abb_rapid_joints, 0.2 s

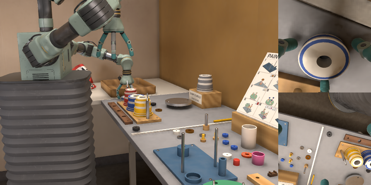R joints 117 41 -78 122 -103 130 130, 342 -170 370, 0 0 -100, 0 100 0, 142, tips 0 -82 147, 71 41 147, -71 41 147. L joints 59 81 -77 94 -121 86 54, 385 539 24, 0 0 -100, 42 91 0, 98, tips 0 57 147, 49 -29 147, -49 -28 147. Torso joints 383. Base. Camera 400 -1418 473, 3 98 -21, 100 -4 -2
T_ROB_R: MoveAbsJ [117.4,41.5,-78.0,121.9,-102.5,129.5,130.0], vmax, fine, tool0;
T_ROB_R: g_MoveTo 142.1;
T_ROB_R: Set_thumb [0.0,-81.8,146.7];
T_ROB_R: Set_index [70.7,40.8,146.7];
T_ROB_R: Set_middle [-70.7,40.8,146.7];
T_ROB_L: MoveAbsJ [58.7,81.0,-76.7,94.3,-121.2,86.1,53.6], vmax, fine, tool0;
T_ROB_L: g_MoveTo 97.9;
T_ROB_L: Set_thumb [0.0,57.1,146.8];
T_ROB_L: Set_index [49.0,-28.5,146.7];
T_ROB_L: Set_middle [-49.5,-28.4,146.8];
Set_torso [383.0];
Set_base [0.0,0.0,0.0];

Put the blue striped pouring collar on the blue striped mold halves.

T_ROB_R: Set_index [70.7,40.8,146.8];
T_ROB_L: MoveAbsJ [58.4,80.8,-76.8,94.1,-121.2,85.5,53.8], vmax, fine, tool0;
T_ROB_L: g_MoveTo 97.8;
T_ROB_L: Set_thumb [0.0,56.9,146.9];
T_ROB_L: Set_index [48.8,-28.7,146.7];
T_ROB_L: Set_middle [-49.8,-28.5,146.8];
Set_base [0.0,0.2,0.0];
